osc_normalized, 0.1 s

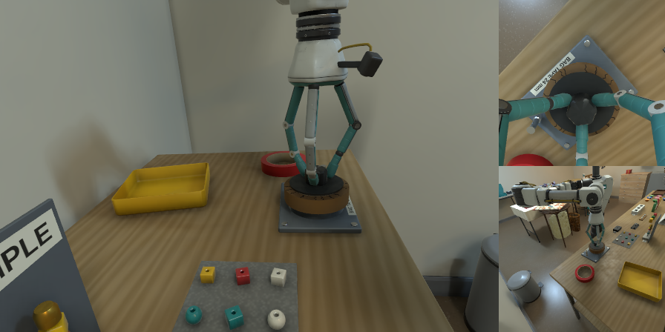R 445 -119 70, 0 0 -100, 56 83 0, 29, tips 0 -20 199, 17 11 199, -19 11 200. Base. Camera 184 258 270, 70 -62 -37, -68 -73 -8

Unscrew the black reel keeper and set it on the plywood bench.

[0.001, -0.001, -0.005, 0.001, 0.001, -0.069, 0.82, 0.000, -0.025, 0.006, 0.019, 0.025, 0.006, -0.031, 0.013, 0.006, 0.000, 0.000, 0.000]
